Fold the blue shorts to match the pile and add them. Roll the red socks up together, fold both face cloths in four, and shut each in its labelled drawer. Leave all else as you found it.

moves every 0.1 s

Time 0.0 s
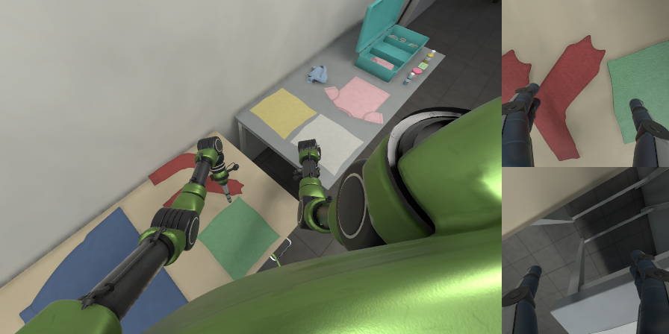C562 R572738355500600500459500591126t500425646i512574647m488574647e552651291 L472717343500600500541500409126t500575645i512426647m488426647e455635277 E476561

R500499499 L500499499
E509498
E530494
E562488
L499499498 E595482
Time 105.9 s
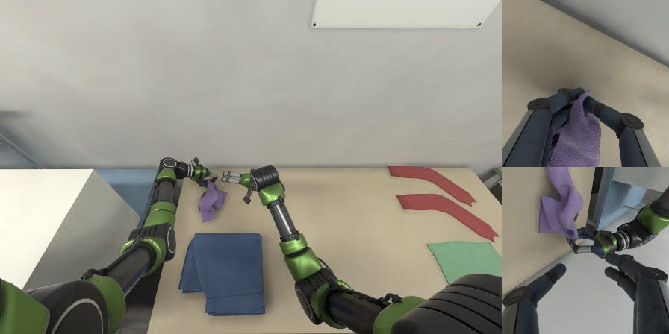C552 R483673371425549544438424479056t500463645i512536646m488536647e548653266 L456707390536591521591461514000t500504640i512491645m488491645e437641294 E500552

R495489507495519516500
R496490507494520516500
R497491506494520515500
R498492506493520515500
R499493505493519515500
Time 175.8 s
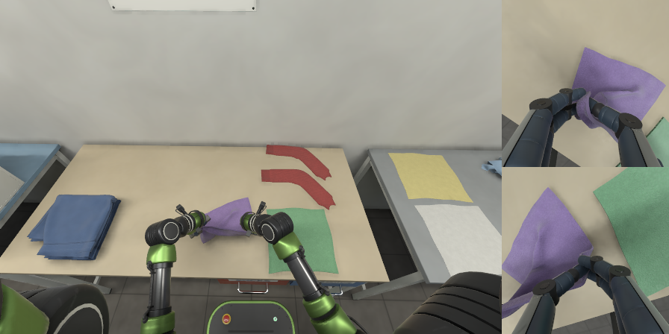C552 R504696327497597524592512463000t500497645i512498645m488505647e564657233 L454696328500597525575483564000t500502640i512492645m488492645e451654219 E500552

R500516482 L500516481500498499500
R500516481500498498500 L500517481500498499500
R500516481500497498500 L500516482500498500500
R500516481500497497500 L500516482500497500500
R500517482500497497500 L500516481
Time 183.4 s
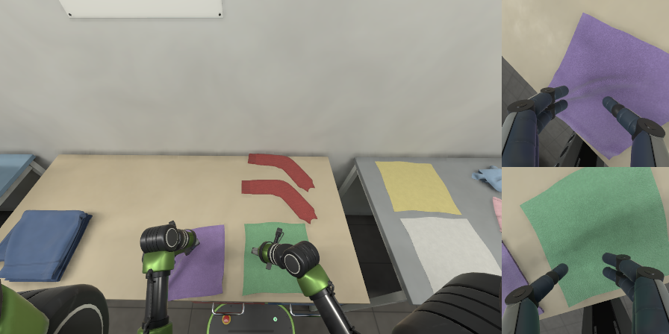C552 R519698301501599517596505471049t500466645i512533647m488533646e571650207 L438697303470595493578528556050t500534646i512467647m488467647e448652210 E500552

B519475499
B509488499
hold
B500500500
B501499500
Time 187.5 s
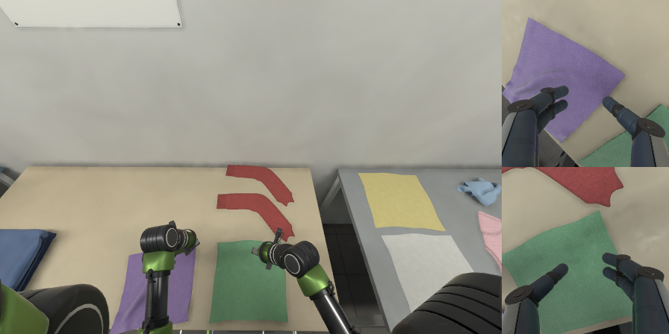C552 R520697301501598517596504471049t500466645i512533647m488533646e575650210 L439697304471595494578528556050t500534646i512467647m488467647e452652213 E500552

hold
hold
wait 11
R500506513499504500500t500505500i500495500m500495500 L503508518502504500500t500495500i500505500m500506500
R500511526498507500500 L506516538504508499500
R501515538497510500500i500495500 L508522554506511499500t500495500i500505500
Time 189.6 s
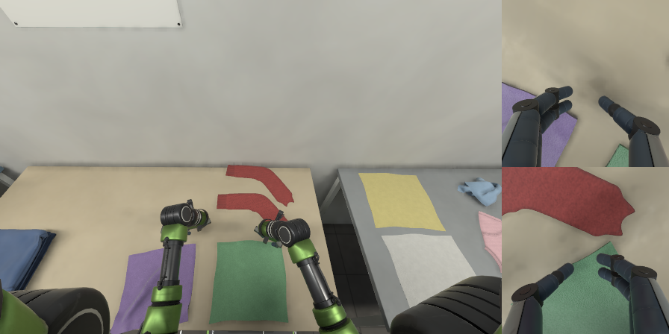C552 R522705323503599511588503452035t500474645i512525646m488526646e565655226 L445709336472595511589521540038t500528646i512473647m488473647e449657234 E500552

R509508544498511500500 L518512562508512499500
R510507544498511501500 L520511562508512499500
R512505545498511501500 L521508562509512499500
R513504544498511501500 L522506562509511499500
R515502543498511501500 L524503561509511499500
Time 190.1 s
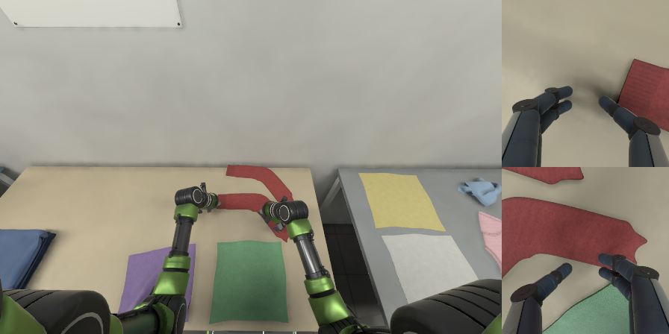C552 R526708341503600507579502439038t500472646i512527646m488527647e559657241 L453713361476594525595517527038t500528646i512473647m488473647e448656254 E500552

R516501543498511501500 L525501561509511499500
R517499542498512501500 L527498560509511499500
R518498542498511501500 L528496560509511499500
R520496541498511501500 L529493558509511500500
R521495540498511501500 L531491557509510500500
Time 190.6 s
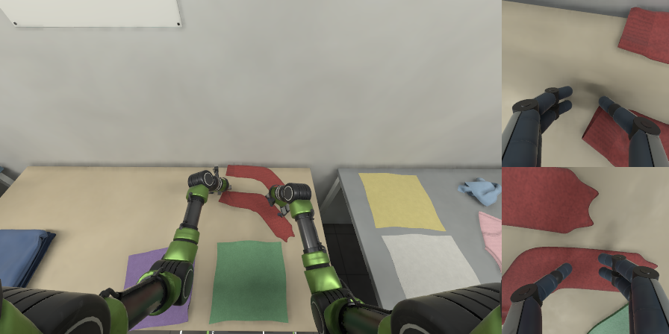C552 R532708356502600503570501428038t500472646i512527646m488527647e556656256 L463713383481591538598514516038t500528646i512473647m488473647e450652273 E500552

R523494539498511501500 L532488556510510500500
R524493539498511501500 L533485555510510500500
R525491538498511501500 L535482554510510500500
R524490535498510500500 L533480550509509500500
R518492525499507500500 L525484535507506500500
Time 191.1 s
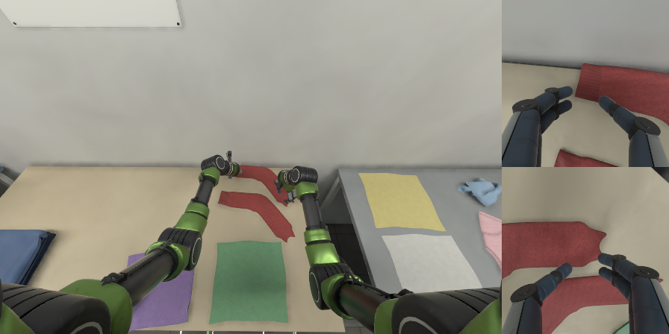C552 R542705373501600499557499418038t500472646i512527646m488527647e557653271 L477706408487584552599513503038t500528646i512473647m488473647e455643292 E500552

L514490519
R504497504500502500500
L501497500501501500500
R500499499 L500498499
hold
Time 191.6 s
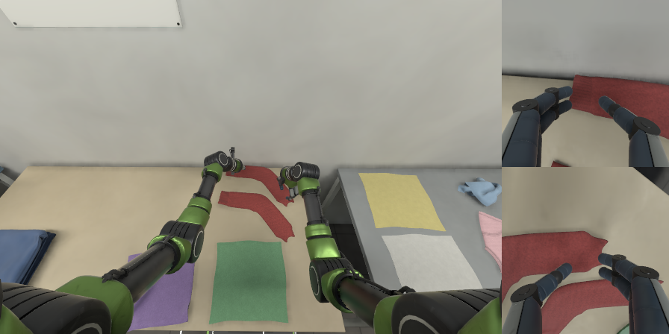C552 R544705375501600499555499417038t500472646i512527646m488527647e557651274 L480705411488583555599513502038t500528646i512473647m488473647e456640296 E500552

hold
R499504500 L500503500
R499508500 L500507501
R498511501 L500510502
R498513502 L500511502
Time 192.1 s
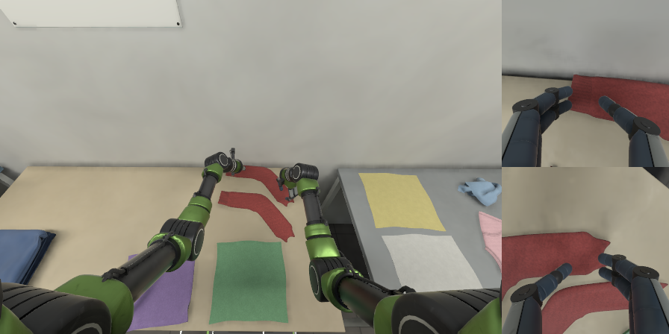C552 R544707375501600499555498417038t500472646i512527646m488527647e557651275 L480707412488583555599513501038t500528646i512473647m488473647e456639297 E500552

R498513502 L500512502
R498513502 L500512502
R498513502 L500512502
R498512502 L500511502
R499509501 L500508501
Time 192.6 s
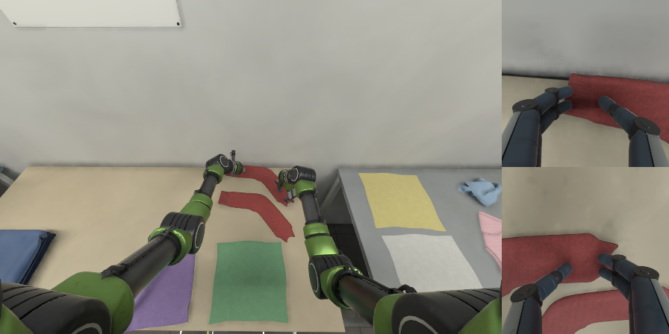C552 R543712376501600498555498417038t500472646i512527646m488527647e557651276 L480712413488583555599514501038t500528646i512473647m488473647e457636300 E500552

hold
hold
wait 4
L500499498
R499499498
L500498497
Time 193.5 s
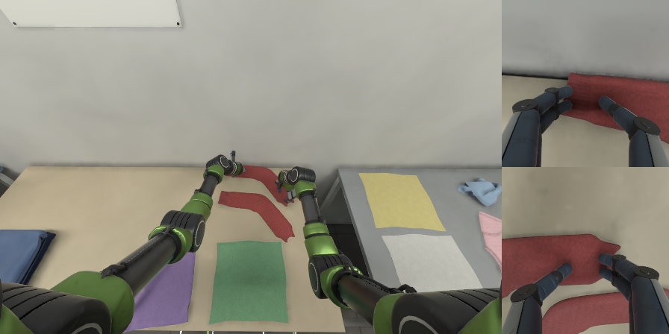C552 R543714377501600499555498417038t500472646i512527646m488527647e557651276 L480713413488583555599513501038t500528646i512473647m488473647e457636301 E500552

hold
R500499499
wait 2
L499499499
R500500499 L499500500
R500501499
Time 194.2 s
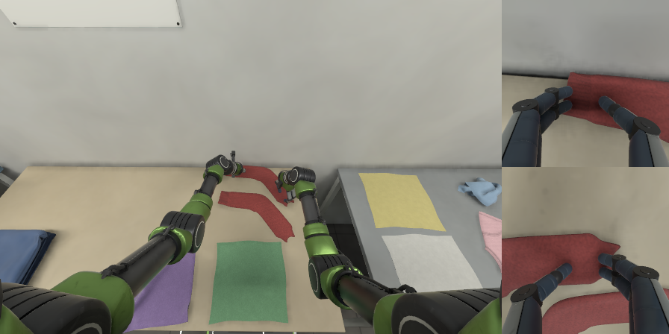C552 R543714377501600499555498417038t500472646i512527646m488527647e557651276 L480713413488583555599513501038t500528646i512473647m488473647e457636301 E500552

R500502499 L500501500
R500502499 L500501500
R500502499 L500502500
R500502499 L499502501
hold
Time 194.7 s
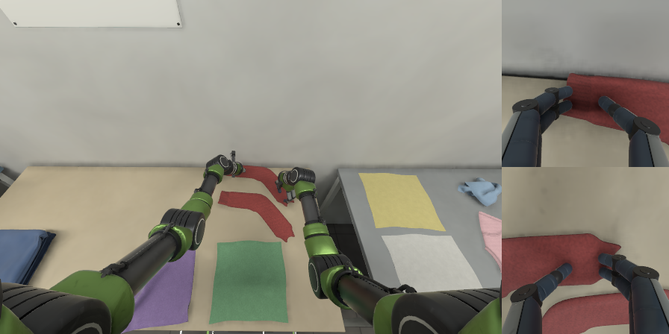C552 R543714377501600499555499417038t500472646i512527646m488527647e557651277 L480714414488583555599513501038t500528645i512473647m488473647e457635303 E500552

R500502499 L499501499
hold
R500503499m500499500 L500501499i500501500
Rt500507498i500495499m500494498 Lt500493499i500506499m500505499
R499502500t500515496i500489498m500488497 L501502499t500486496i500511497m500511497
R499502501t500524491i500482495m500482494 L502502499t500476491i500518494m500519494
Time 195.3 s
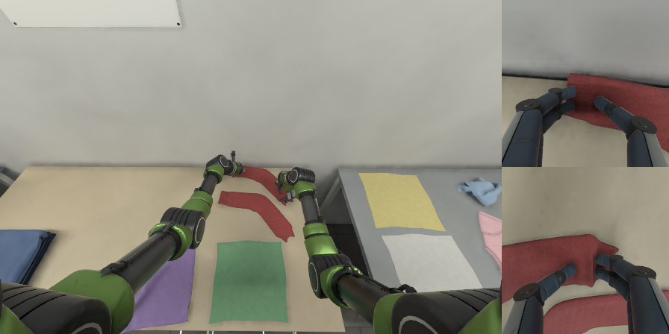C552 R543715377501600499555499417020t500482643i512520645m488519645e557651277 L480714414488583555599513501021t500518643i512481645m488480645e457634303 E500552

R498501501t500526488i500479492m500479492 L503501499t500474488i500521492m500522492
R498501501t500518491i500483494m500483494 L503501499t500482492i500516495m500517495
R498500501t500507499i500491499m500491499 L503500499t500494499i500507499m500508499
R498501501t500503501i500496500m500494500 L503500499t500502503i500500502m500503501
R498501502t500505500i500495499m500493499 Lt500502503i500500502m500503501
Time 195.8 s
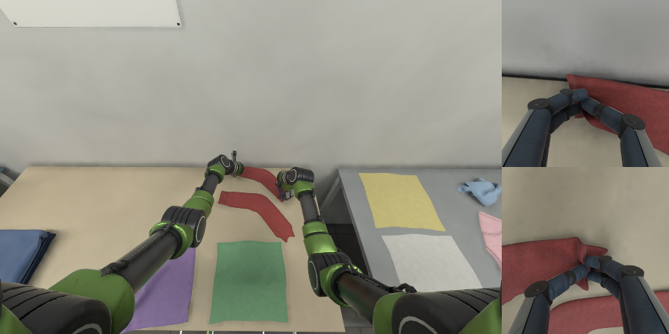C552 R542715378501600499555499417000t500495639i512507643m488508643e556650278 L481714414488583555599514501000t500503638i512494642m488492643e458633304 E500552

Ri500495499 L502502499
R499502502t500506498i500494498m500492497 L502502499t500498501i500503500m500505500
R499503502t500514492i500487494m500485493 L503503499t500489495i500510496m500512496
R498502502t500516492i500485494m500483493 L503503498t500484491i500514493m500516493
R498502502 L503503498t500484490i500513493m500517492
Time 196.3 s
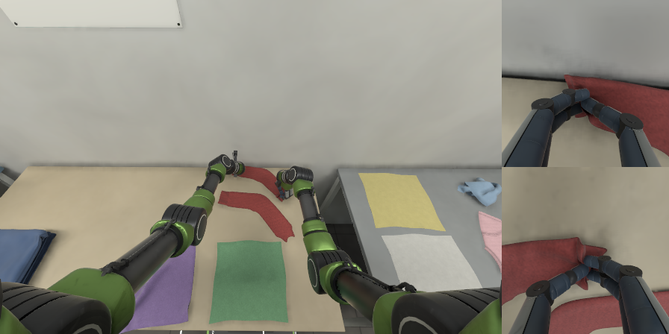C552 R542715379501600499555499417000t500496640i512506643m488508644e556650279 L482714415488583555599514502000t500502639i512498642m488492643e458633305 E500552

R498502502t500516491i500486493 L503504498i500512494m500517492
Rt500517491i500485493m500482492 L503504498t500485491
R499503501t500517490 L503503497
R499503501
Ri500485492 L501504498
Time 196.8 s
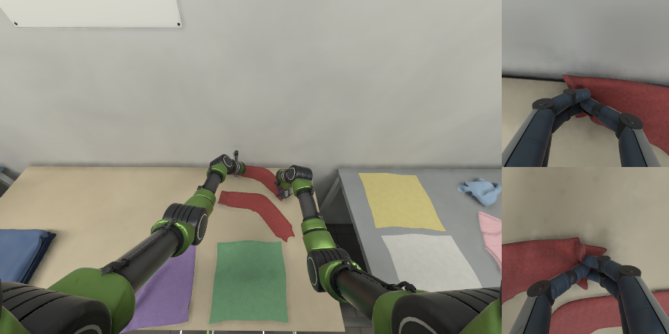C552 R541715380501600499555499417000t500496640i512506644m488508644e556649280 L483714415488583555599514502000t500502639i512498642m488493643e459632306 E500552

hold
R500502499 L500503498
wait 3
L500503497m500517493
hold
hold
Li500512494
hold
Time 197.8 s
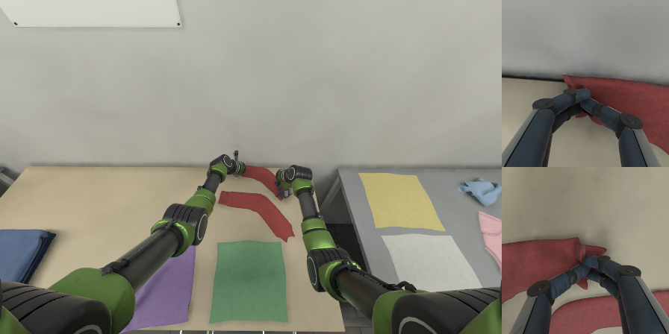C552 R541715380501600499555499417000t500496640i512506644m488507644e556649280 L483714415488583555599514502000t500502639i512498642m488493643e459632305 E500552

hold
Lm500518492
hold
R500500498 L500502497
R500495496 L501497495
R500489494 L501491493
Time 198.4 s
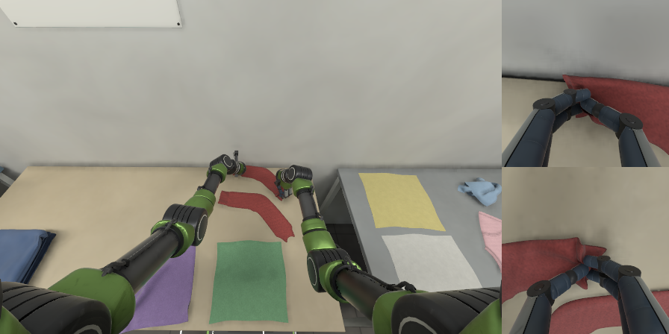C552 R541715380501600499555498417000t500496640i512506644m488507644e556649280 L483714415488583555599514502000t500502639i512499642m488493644e459633305 E500552

R500484493m500482491 L501486491
R501481492t500518490 L500482491t500485492i500511494m500517492
R501480492 L500481491t500490496i500507497m500512495
R502480492500499500500i500485492 L500480491t500495499i500503499m500508497
R503479493i500484492 L502479490500499500500t500497500i500501500m500507498
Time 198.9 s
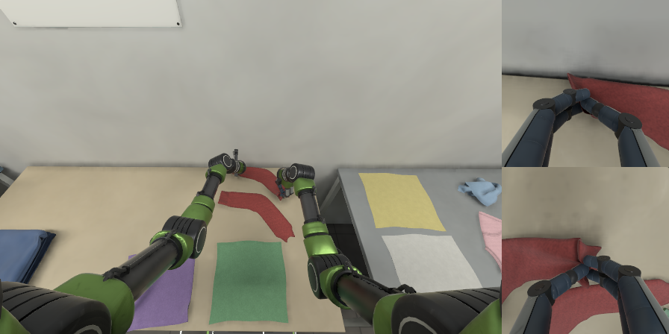C552 R541708377501600499555499417000t500496641i512506644m488507644e556651276 L483708411488583555599513501000t500502640i512497643m488493645e458638298 E500552

R506477494500498500500m500481491 L504477489500498500500i500503499
R507476493500498500500t500518489 L506476488500498500500t500493497i500506497m500511496
R508475492500498500500 L507474487500498500500t500489494i500509495m500515493
R508475492500498500500 L507473486500498500500t500487492i500512494m500518491
R508475492500498500500 L505474488500497500500t500486491i500514493m500515492
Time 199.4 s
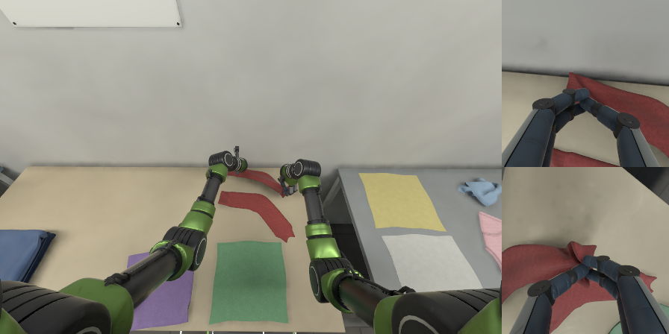C552 R544700374501600499557499418000t500496641i512505644m488507645e557651274 L485700408487583554599513503000t500501641i512497644m488496644e458643291 E500552

R508476493500498500500 L504475489t500484490i500516492m500516491
R506481495 L503481492500498500500t500483490i500516492m500516491
Lt500506506i500498503m500498503
R501495498499499500500 Lm500498503
Lt500502501i500502499m500502499
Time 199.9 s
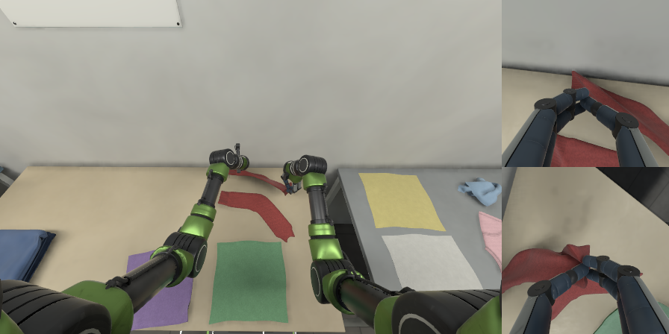C552 R546693373501600499559499419000t500496641i512505644m488507645e558652274 L486693404486583554599513506000t500502643i512496646m488495646e458644288 E500552

R500499499 Lt500502501i500502500m500503499
hold
Lt500502501i500501500m500501500
hold
hold
hold
Lt500502501
Li500500499
hold
hold
hold
Lt500503500i500500501
hold
hold
Lt500502501i500499500
hold
Lt500502501
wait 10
Lm500499500
hold
hold
hold
hold
hold
hold
hold
Lt500503501m500501500
hold
Li500498500
